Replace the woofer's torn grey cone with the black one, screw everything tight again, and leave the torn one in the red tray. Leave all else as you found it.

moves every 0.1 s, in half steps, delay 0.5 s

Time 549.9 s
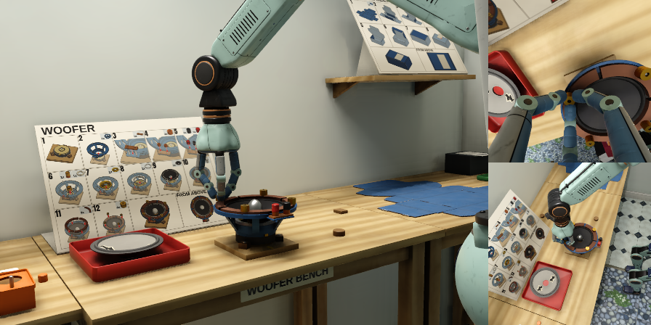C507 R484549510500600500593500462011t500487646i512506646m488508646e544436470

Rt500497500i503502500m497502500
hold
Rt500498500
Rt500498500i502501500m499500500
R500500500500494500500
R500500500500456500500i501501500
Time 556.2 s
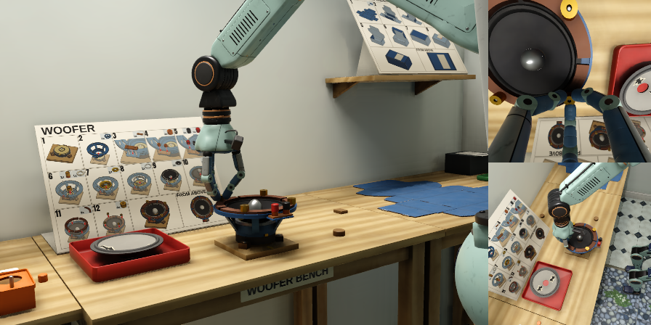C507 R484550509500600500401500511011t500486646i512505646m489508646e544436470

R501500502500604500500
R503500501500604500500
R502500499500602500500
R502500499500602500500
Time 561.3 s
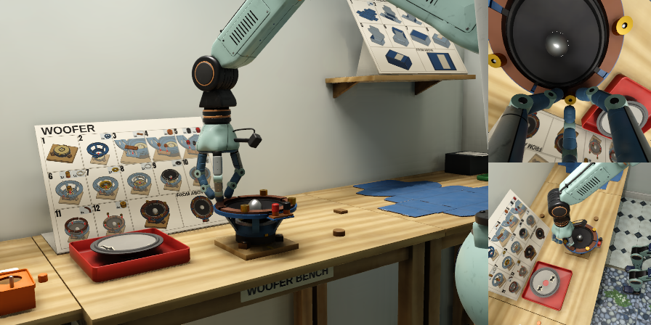C507 R484550509500600500419500441023t500481646i517509646m483510647e544436470

R500500500500398500500
R500500500500396500500
R500500500500404500500
R500500500500440500500
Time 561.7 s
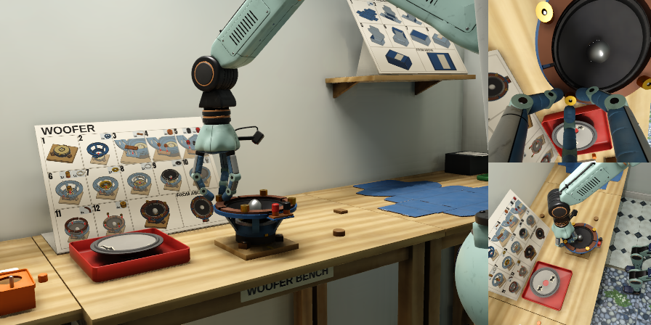C507 R484550510500600500485500401023t500481646i517509646m483510647e544436470

hold
R500500500500498500500
hold
Rt500504500i496498500m505497499
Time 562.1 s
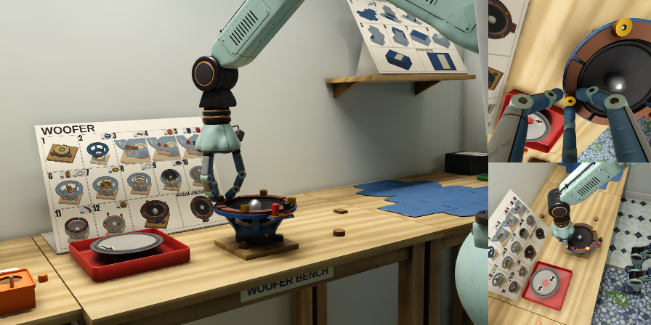C507 R484550510500600500559500419023t500481646i517509646m483510647e544436470

R502500499
Rt500505500m505497500
Rt500505500i496498500m500501500
Rt500499500i496498500m499501500
Rt500499500i496498500
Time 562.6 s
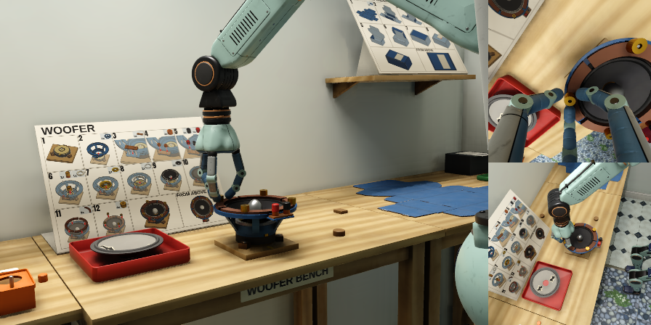C507 R484550510500600500572500431022t500481646i517509646m483510647e544436470

Rt500504498i497498498m506497498
Rt500507497i495497496m509495496
R499500498500506500500t500506498i496498497m507496497
R500500500500544500500i495497497m507496497
R500500500500584500500t500506498i493496497m507495497
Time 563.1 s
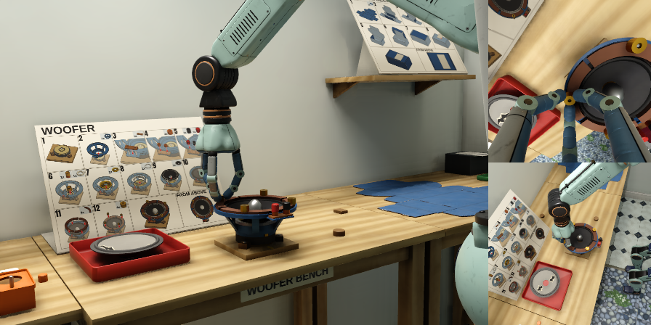C507 R484550509500600500572500430015t500485647i512507647m485508647e544436470

R500500500500600500500t500507497i492496496m508494496
R500500500500602500500t500508496i491495495m509493495
R502500499500602500500t500509496i489495494m510493494
R502500499500604500500
R500500500500602500500
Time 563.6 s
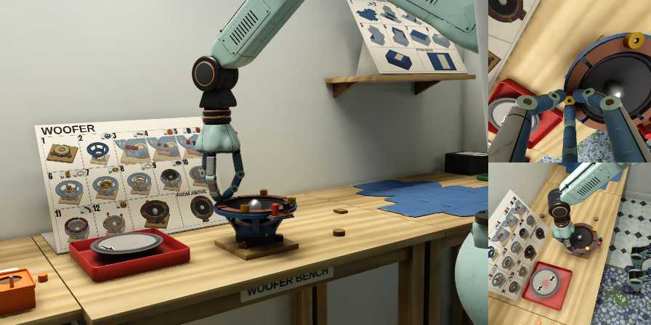C507 R484550509500600500561500421013t500486647i512507646m488508646e544436470

R500500500500604500500
R500500500500602500500
R500500500500604500500
R500500500500604500500
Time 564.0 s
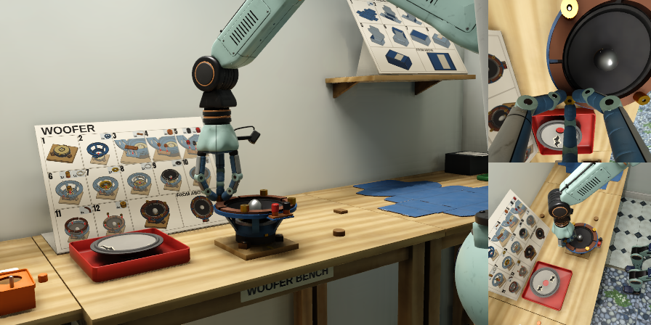C507 R484550509500600500489500401012t500486646i512506646m488508647e544436470

R500500500501604502500
R500500500499604503500
R500500500498604501500
R500500500500602500500
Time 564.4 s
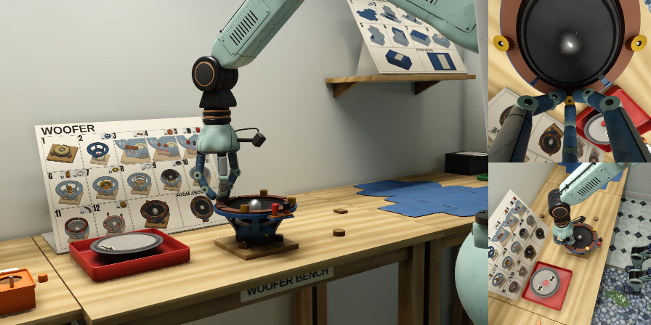C507 R484550509500600500422500438011t500486646i512507646m488508646e544436470

R500500500500602500500
R500500500500604500500
R501500502500604500500
R500500500501602502500
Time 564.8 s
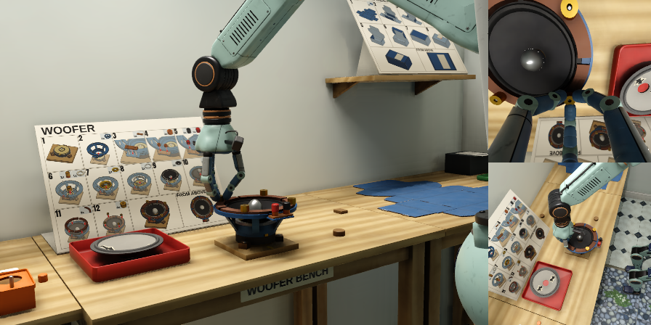C507 R484550509500600500401500511011t500486646i512507646m488508646e544436470

R500500500501602502500t501509496i490496495m510492494
R502498499500604500500
R500500500498604501500
R500500500501602502500
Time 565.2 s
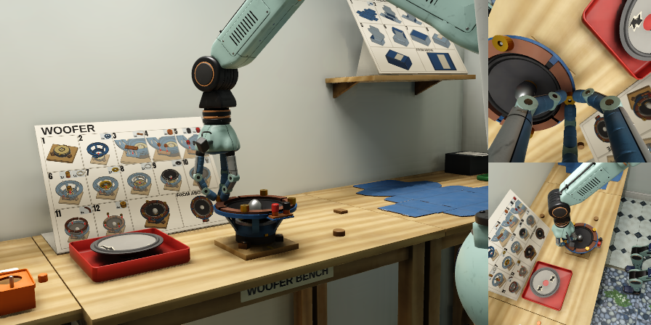C507 R484550509500600500438500579011t500486646i512507646m488508646e544436470

R501500502500604500500
R500500500500602500500
R500500500500602500500
R502500499500604500500
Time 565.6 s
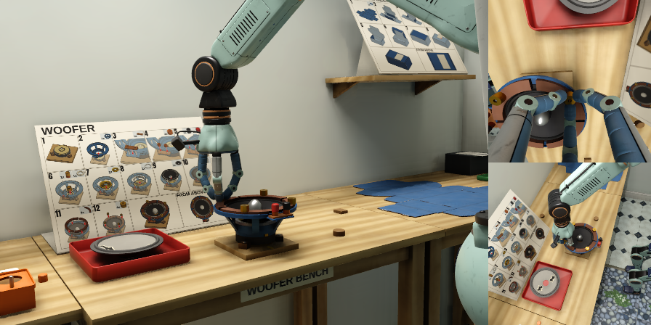C507 R484550509500600500512500599011t500487646i512507646m488508646e544436470

R503500501500604500500
R500500500500604500500
R500500500500596500500t501509495m510494494
R502500499500558500500
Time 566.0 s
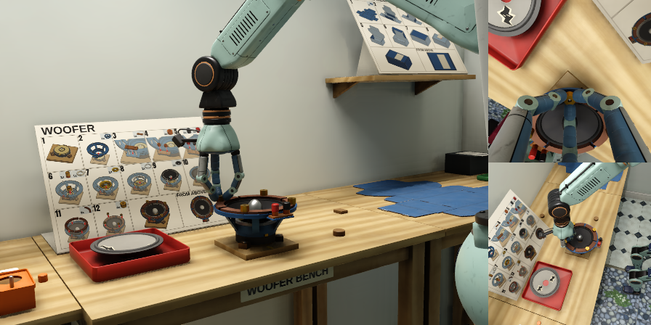C507 R484550509500600500578500562011t500487647i512507646m488507646e544436470

R502500499500520500500
hold
Rt501509496i489496495m510494495
Rt501507497i492497496m508495496
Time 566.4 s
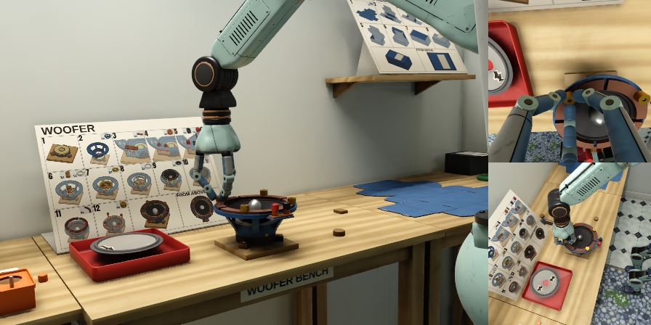C507 R484550509500600500599500488011t500486647i512507646m488507646e544436470

Rt500502499i497499499m503498499
Rt500499500i501501500m499500500
Rt500497500i503502500m497502500
Rt500497500i503502500m497502500
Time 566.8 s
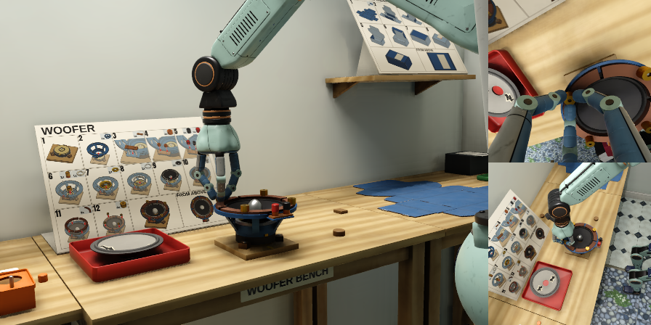C507 R484550509500600500593500463011t500486646i512507646m488508646e544436470

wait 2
Rt500499500i501501500m499500500
R500498500500494500500t500499500i501501500m499500500
R500500500500454500500t500499500i501501500
R500500500500412500500t500499500m499500500
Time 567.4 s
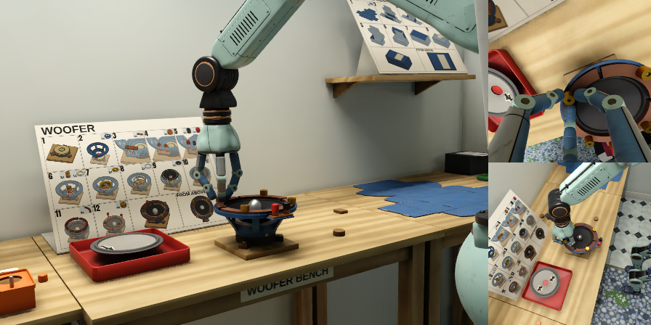C507 R484550509500600499593500463018t500483647i515508646m486509646e544436470

R500500500500396500500i501500500
R498500501500392500500
R500500500500390500500
R500500500500390500500
R500500500500390500500
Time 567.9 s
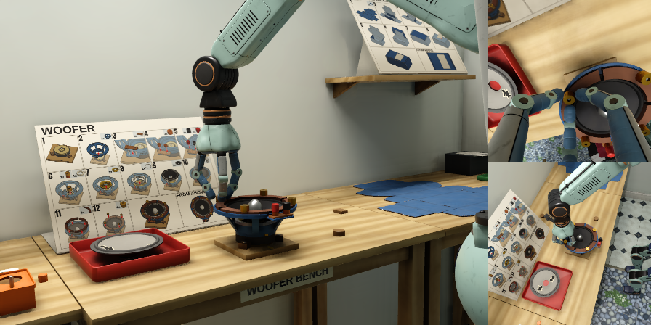C507 R484550509500600500597500477021t500481647i516509646m484510647e544436470

R500500500500390500500
R500500500500392500500
R500500500500390500500
R500500500500390500500
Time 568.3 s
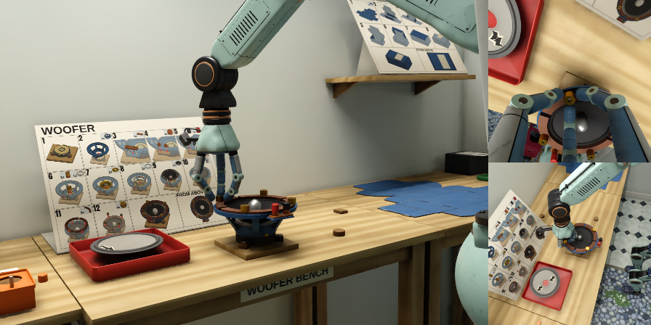C507 R484550509500600500584500554022t500481647i517509646m484509647e544436470

R500500500500392500500
R500500500500392500500
R500500500500390500500
R500500500502392499500
